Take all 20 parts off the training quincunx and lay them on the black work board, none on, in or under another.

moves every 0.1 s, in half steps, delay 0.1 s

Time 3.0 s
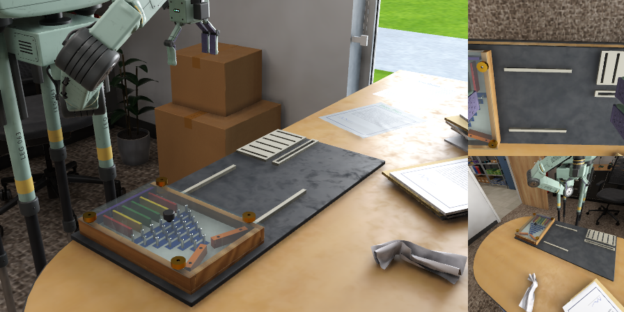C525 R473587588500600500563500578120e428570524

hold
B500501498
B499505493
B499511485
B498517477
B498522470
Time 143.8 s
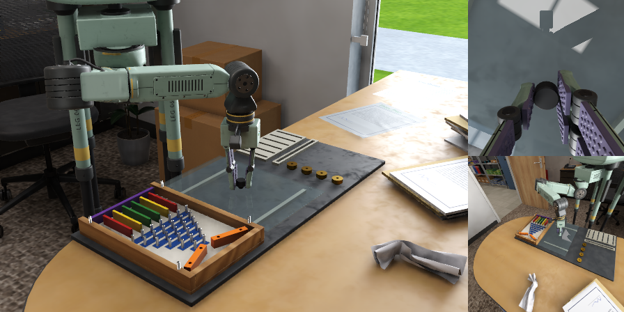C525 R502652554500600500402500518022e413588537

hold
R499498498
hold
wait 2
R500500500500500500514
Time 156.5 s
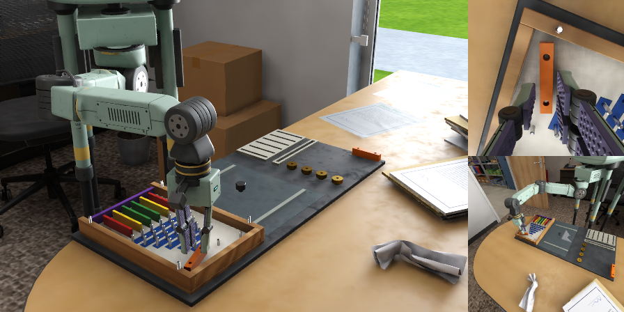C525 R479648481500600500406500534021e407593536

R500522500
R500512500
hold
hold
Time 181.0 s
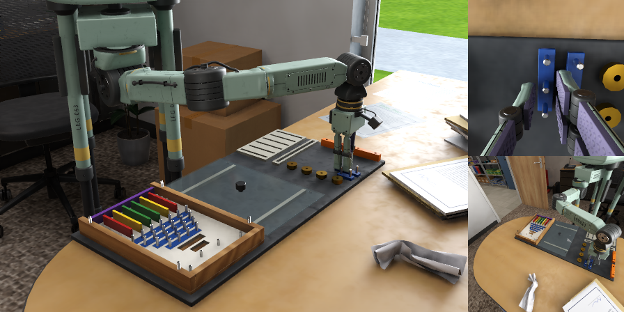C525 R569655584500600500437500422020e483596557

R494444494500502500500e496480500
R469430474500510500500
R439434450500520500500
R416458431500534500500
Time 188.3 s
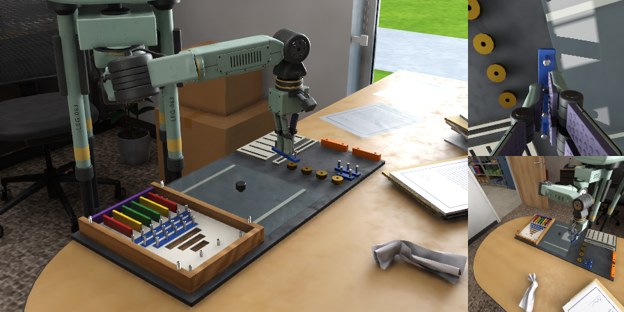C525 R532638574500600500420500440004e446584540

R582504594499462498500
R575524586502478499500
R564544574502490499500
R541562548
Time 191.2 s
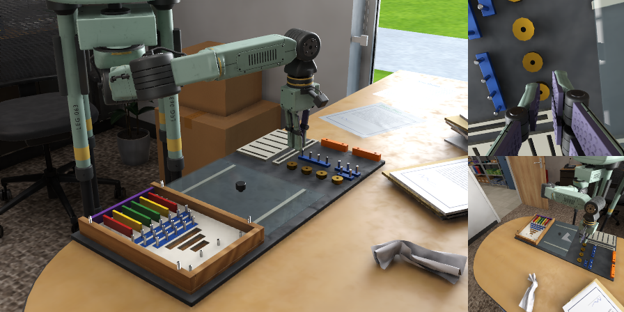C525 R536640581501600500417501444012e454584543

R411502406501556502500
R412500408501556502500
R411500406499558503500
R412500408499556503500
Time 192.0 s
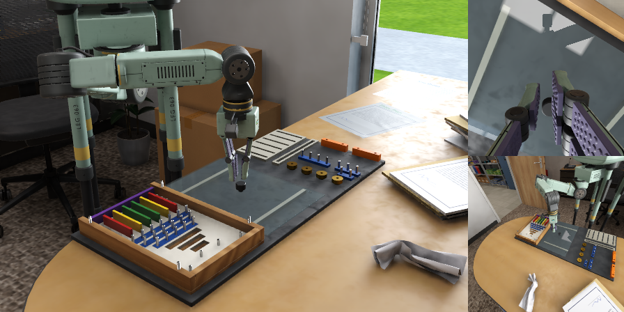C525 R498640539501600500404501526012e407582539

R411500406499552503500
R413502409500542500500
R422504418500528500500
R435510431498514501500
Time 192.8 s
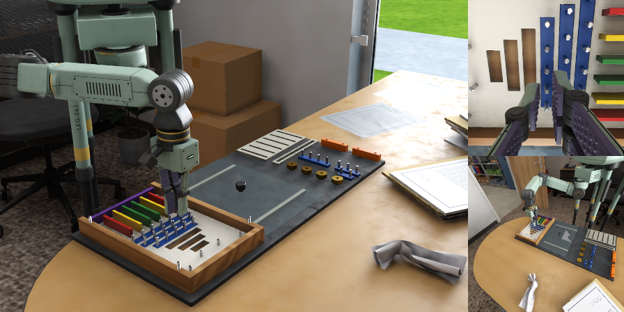C525 R468642507500600500424500564012e386584546

hold
hold
hold
hold
R503498501
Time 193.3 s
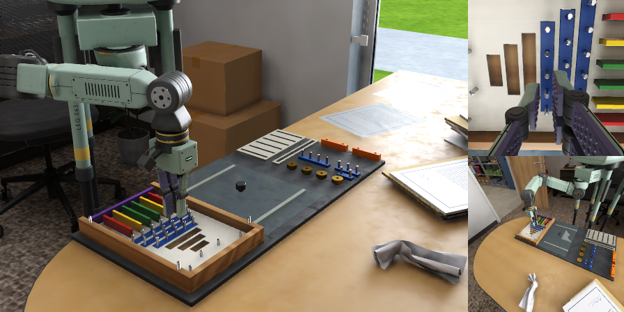C525 R468643507500600500423500564012e386585546

hold
hold
hold
R500518500
R500534500
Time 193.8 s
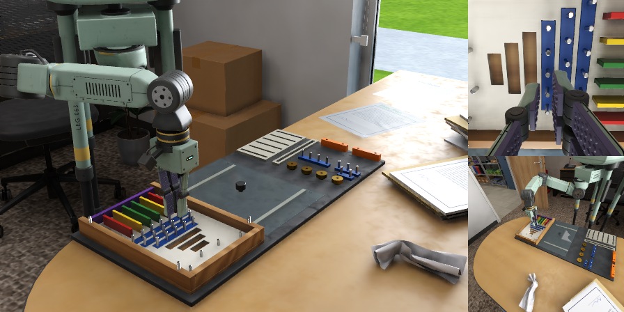C525 R468642507500600500423500564012e386584546

R500540500
R500536500500502500500
R500528500
R498520501
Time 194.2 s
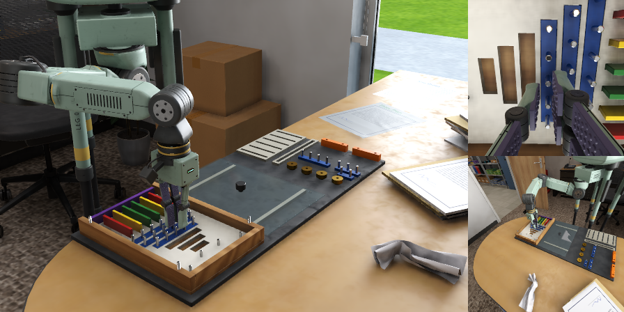C525 R468650507500600500424500565012e386588545

R500510500
R500504500
hold
hold
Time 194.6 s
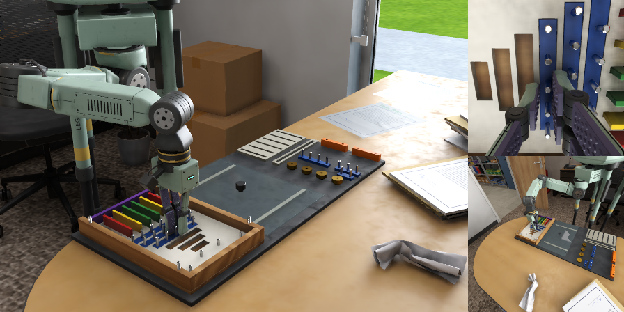C525 R468653507500600500424500565012e386589544

R500500500500500500488
hold
hold
hold
hold
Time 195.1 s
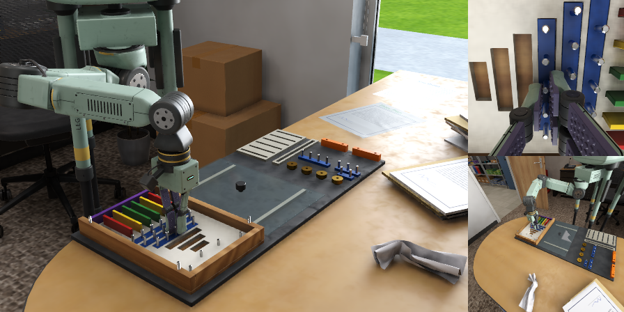C525 R468653508500600500424500565006e386589544

hold
hold
hold
R502498499
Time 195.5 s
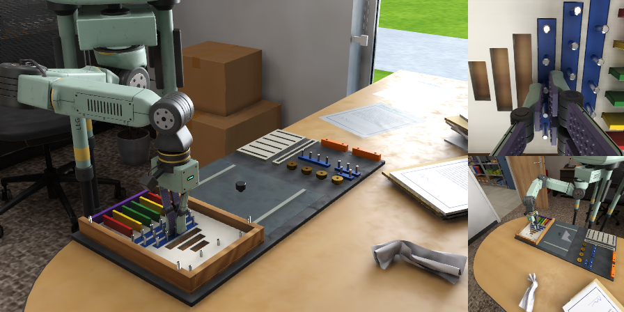C525 R468653508500600500424500564005e386589544

R502490499
R500480500
R499468498
R499458498
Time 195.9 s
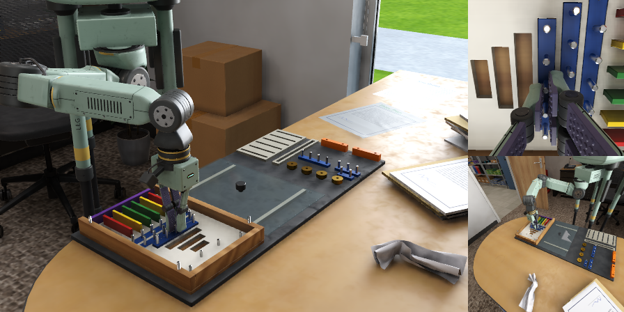C525 R468651508500600500423500564004e386588545

R500448500
R500446500e505482504
R500466500
hold
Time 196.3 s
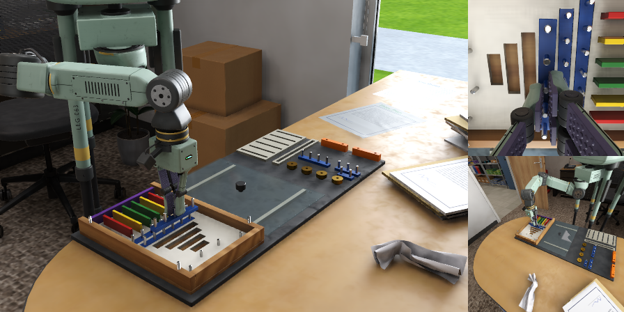C525 R468641508500600500424500565004e386584546

hold
hold
hold
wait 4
R517494518500494500500
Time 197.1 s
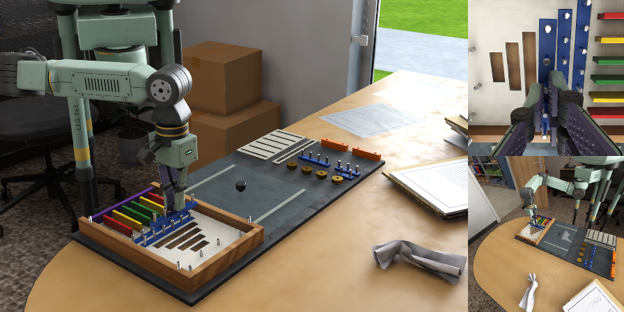C525 R468639507500600500424500565004e386583546

R537488541500486500500
R560490564500470500500
R577494580500456500500
R587498591500446500500
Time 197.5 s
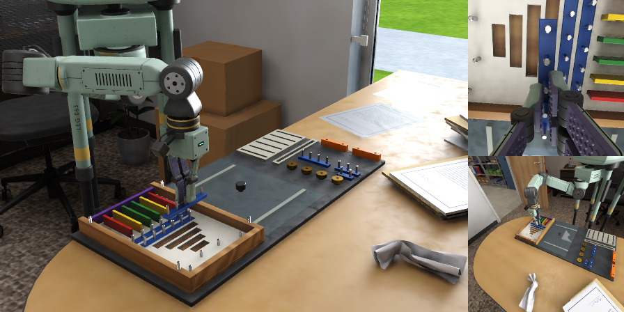C525 R475638515500600500417500556004e390582545

R589500594502440499500
R589500594502438499500
R588500592502440499500e582508478
R588500592500440500500e590510480
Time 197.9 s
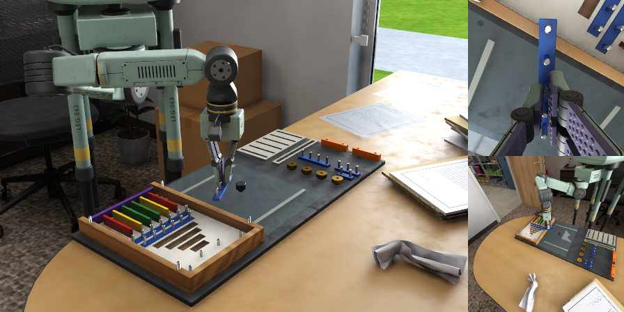C525 R494638536500600500401500515004e404582540

R588500592500440500500
R591498593502440499500
R592500595502440499500
R590500596501440497500
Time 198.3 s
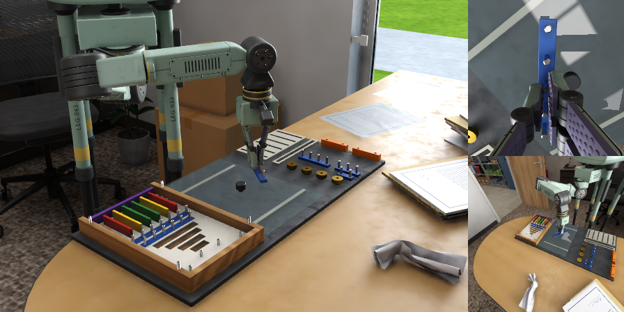C525 R513638556499600500404499471004e425583538

R588500592501442497500
R590500596502444499500
R588506592500452500500
R581522585499470498500
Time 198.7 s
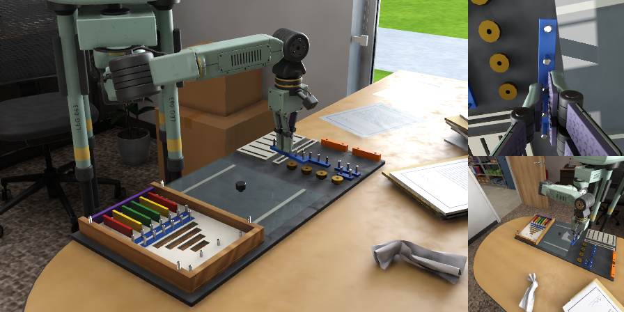C525 R533638577499600500426500432004e450584542

R572540576501486497500
R546560547501496497500e554534517
R520570518e526542501
R504560502e505532493
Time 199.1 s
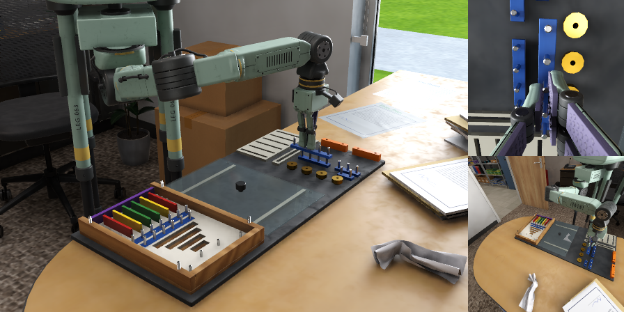C525 R547646593499600500438500422004e469588549

R499540498
R499520498
hold
hold
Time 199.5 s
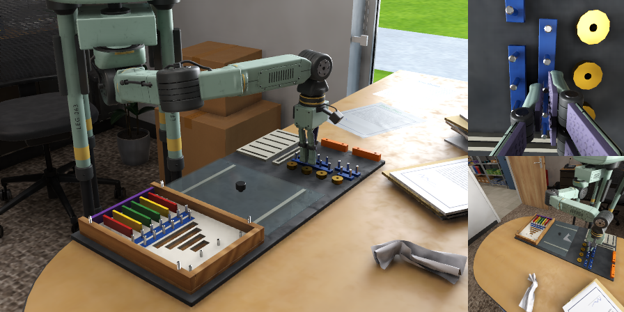C525 R548655593500600500437500422004e469593548

R499500498500500500514
R499500498500500500506
hold
hold
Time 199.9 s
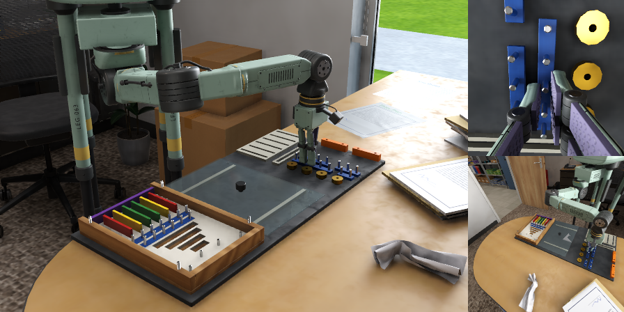C525 R547655593500600500437500422012e469593547

R500496500
R500474500
R495448496500502500500
R477434476500508500500
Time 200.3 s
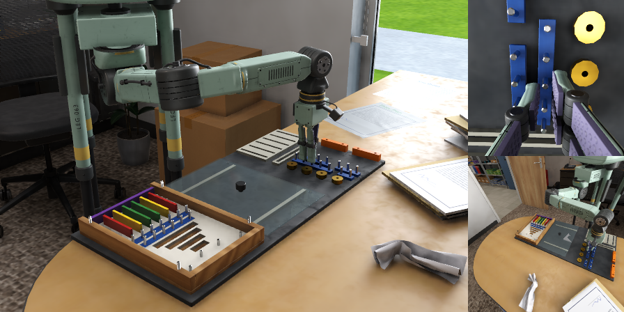C525 R547651593500600500437500422012e469592548

R452434454500518500500
R429454430500534500500
R416480419501546502500
R409496411501554502500
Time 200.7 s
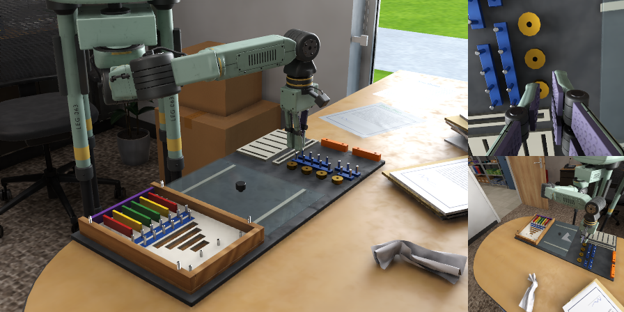C525 R536640582501600500424501435012e457585544

R408500412499558503500
R408500412499558503500e387496484
R408500412501558502500e388500491
R409502411501558502500e391498499
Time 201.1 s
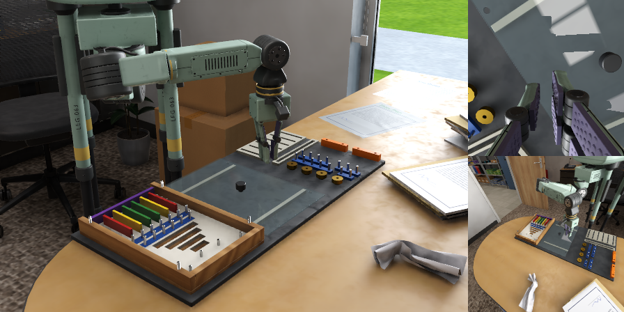C525 R516639562501600500404500472012e432583538

R410502413500556500500
R411502415498556501500
R410500413499556503500
R408500412499558503500
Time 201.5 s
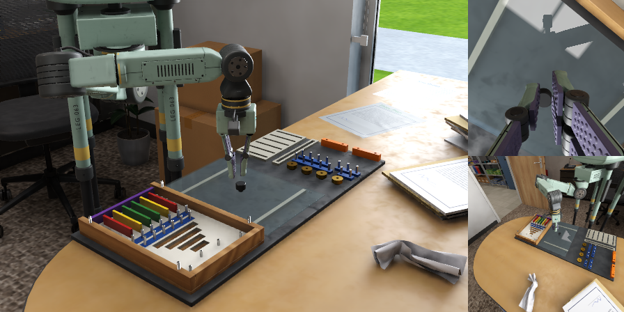C525 R497640543501600500401501515012e409582539

R408500412501558502500
R411500415500552500500
R414500416498548501500e440506523
R419502420498534501500
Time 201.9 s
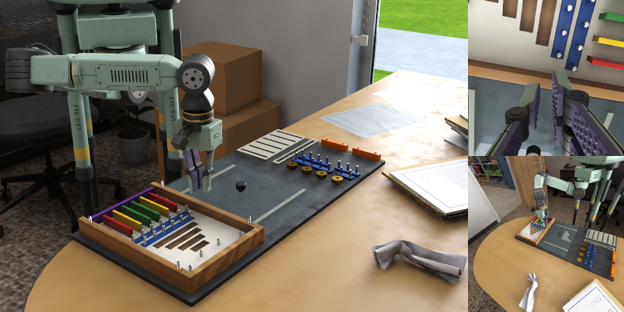C525 R477640524501600500416501554012e391581545

R428506431501520502500
R443514445
R459518461498502501500
R482512481
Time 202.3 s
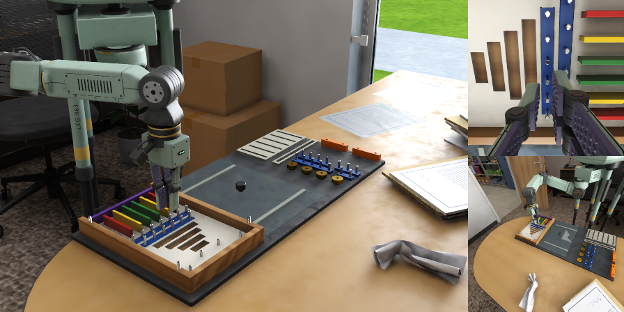C525 R463642510500600501424500565012e382584548

R493504492
hold
hold
hold
hold
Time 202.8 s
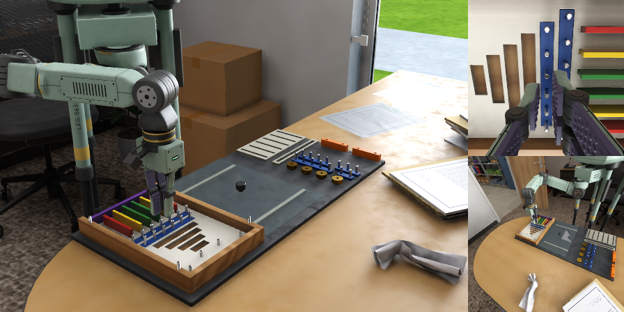C525 R462643508500600500424500565012e380585548

R503500501
hold
hold
hold
R500516500
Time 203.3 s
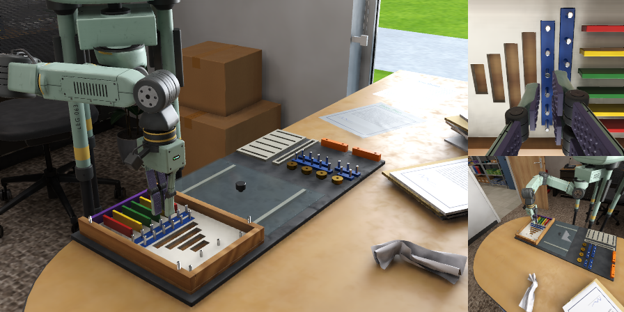C525 R462643508500600500424500565012e381585548

R500532500
R500540500
R501536502
R501530502
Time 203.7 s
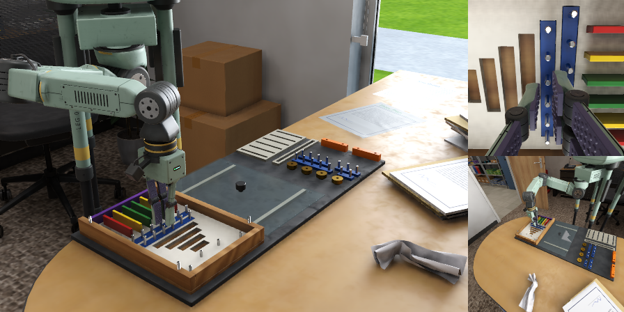C525 R462649508500600500424500565012e380587548

R500520500
R499510498
hold
R500500500
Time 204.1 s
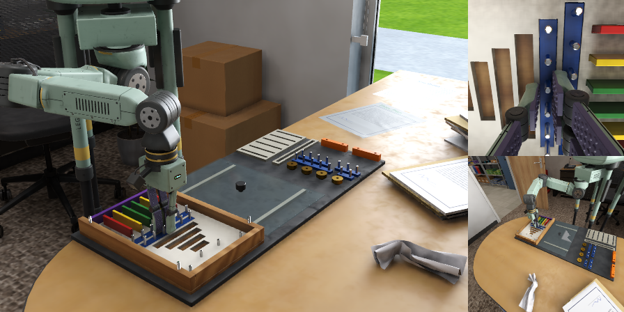C525 R462653508500600500424500565012e380589547

hold
R500500500500500500488
hold
hold
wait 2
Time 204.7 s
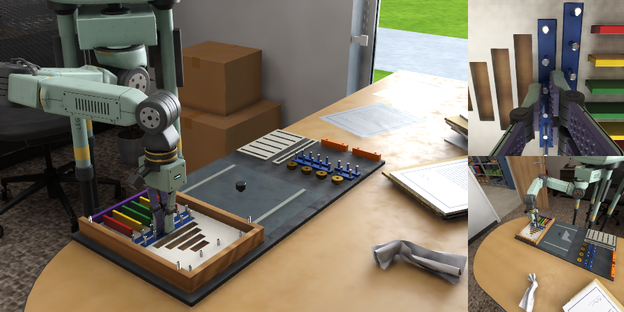C525 R462653509500600500424500565006e380589547

hold
hold
hold
R502498499
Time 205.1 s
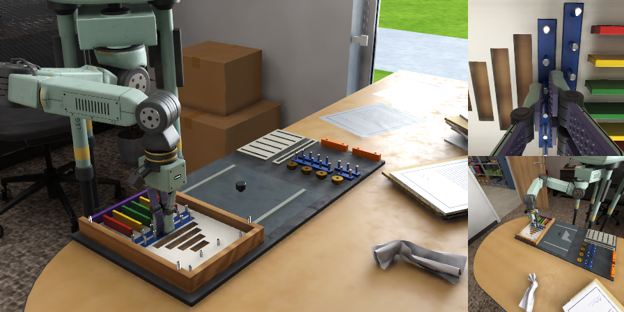C525 R462653509500600500423500564005e380589547

R502492499
R500482500
R500468500
R500456500
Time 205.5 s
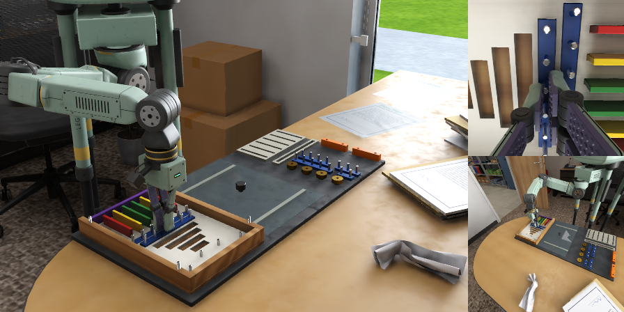C525 R462651509500600500423500564004e380588547

R500446500
R500446500
R500466500
hold
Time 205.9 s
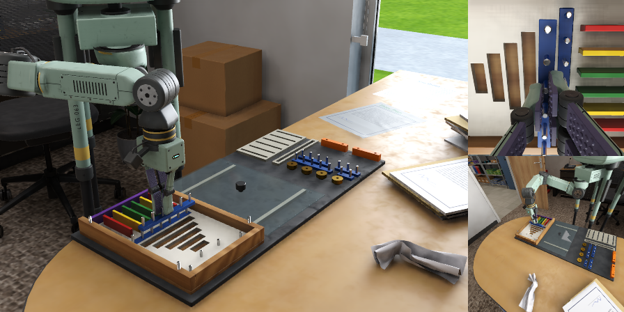C525 R462641509500600500424500565004e381583549

hold
hold
R522492517500496500500
R547488537500488500500
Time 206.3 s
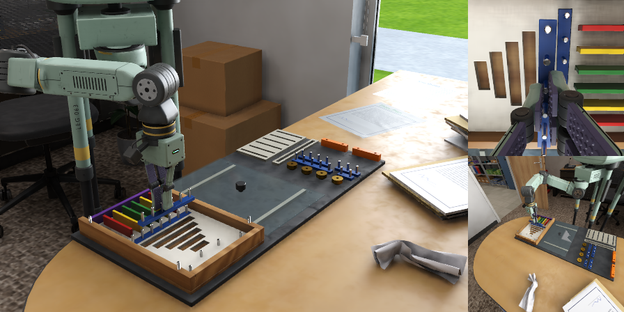C525 R462639509500600500424500565004e381583549

R571490558500474500500e539498480
R586496573500462500500
R597500580500454500500
R601498583502448499500
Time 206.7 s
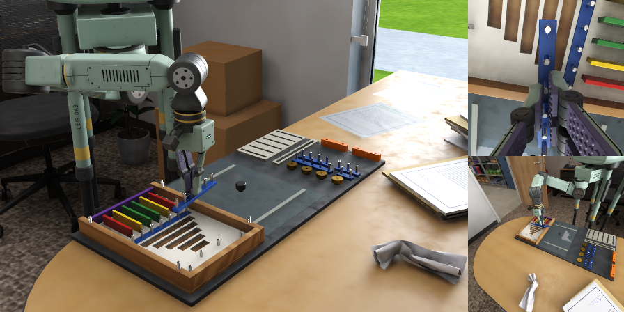C525 R479638523500600499411500546004e389582545

R601498583502446499500
R603500586502446499500
R603500586500446500500
R603500586500446500500e607508485
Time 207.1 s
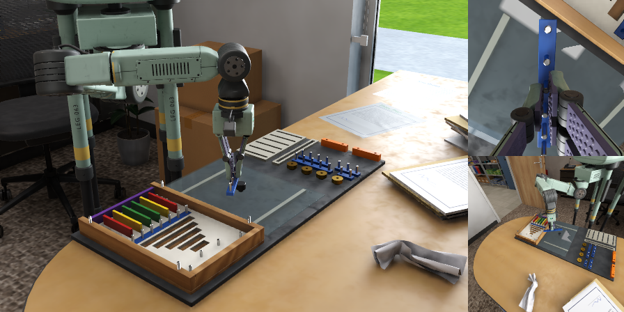C525 R501637542499600500400499507004e408581540

R601500583501448497500e608512491
R602500584501448497500e613510499
R603500586499446498500
R603500586499446498500
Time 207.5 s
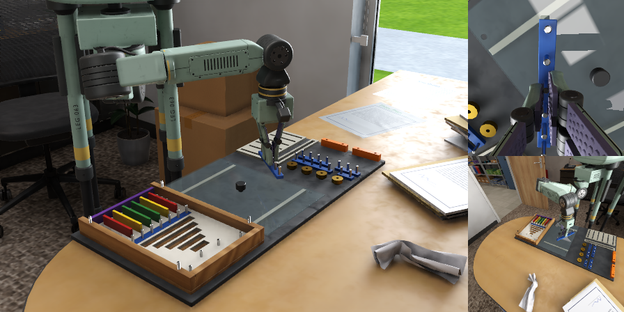C525 R522638560499600500405499468004e432582538

R606500587502446499500
R605500585502448499500
R604500583501452497500
R601502583501460497500
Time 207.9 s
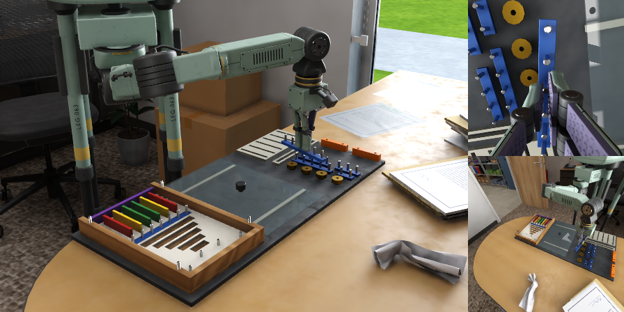C525 R545638579499600500425499433004e458584545

R597518580499476498500
R588538572499490498500
R558560545
R527572519501500497500
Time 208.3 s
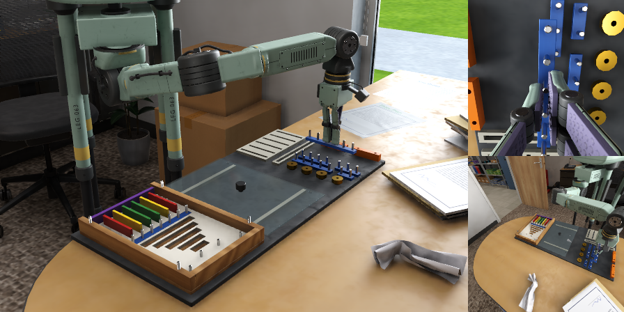C525 R564643596499600500437499422004e481587558

R507560500
R499544498
R499520498
R499506498
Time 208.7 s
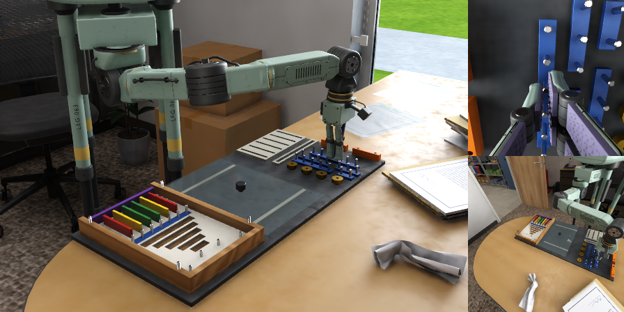C525 R566655597500600500437500422004e484593559

hold
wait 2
R499500498500500500514
R500500500500500500506
R500500500
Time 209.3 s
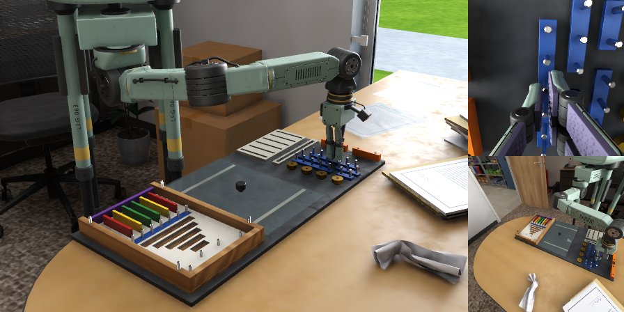C525 R566655597500600500437500422006e484594558

hold
R500496500
R500472500
R494446497
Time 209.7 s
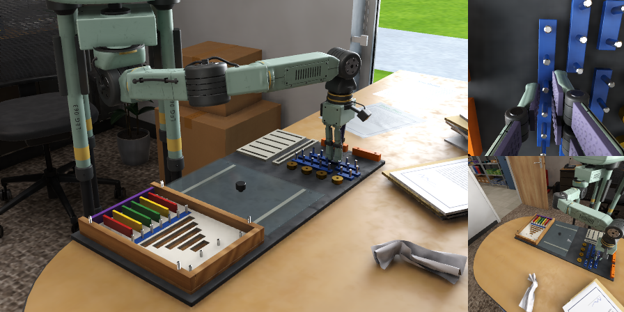C525 R566655597500600500437500422012e484594558

R467432482e469472483
R436436465
R411458450
R394480441
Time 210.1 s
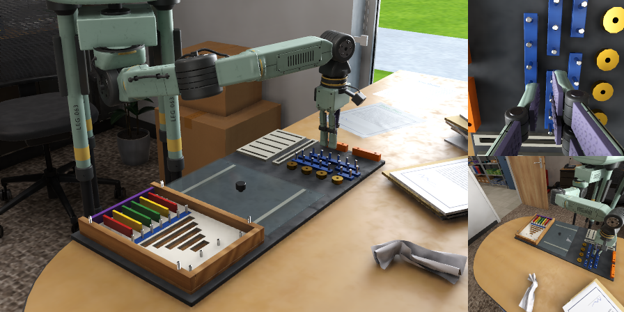C525 R559642593500600500437500422012e477588554

R386496439
R384500435
R386500439501502502500
R386502439e379510466
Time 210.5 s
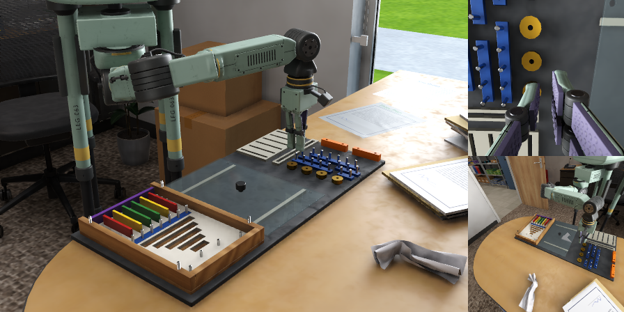C525 R535639580501600500437501422012e453585542

R386502439e380512477
R385502437e374514485
R385502437e372516495
R384502435e371520505
